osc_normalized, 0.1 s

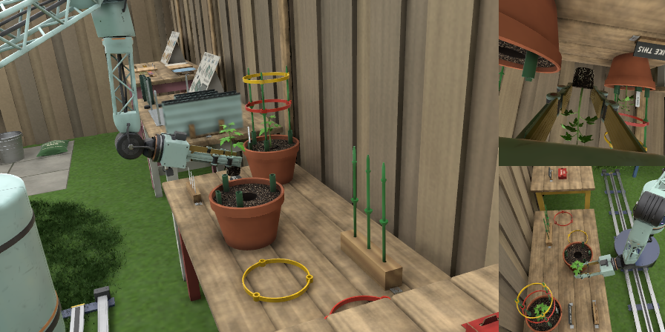R 519 -679 210, -1 -95 -32, 100 -1 0, 50. Base. Camera -845 -318 699, 90 -28 -35, -32 -94 -8

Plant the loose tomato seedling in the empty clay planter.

[-0.131, 0.005, 0.066, 0.000, 0.000, 0.000, 0.44, 0.000, 0.000, 0.000]
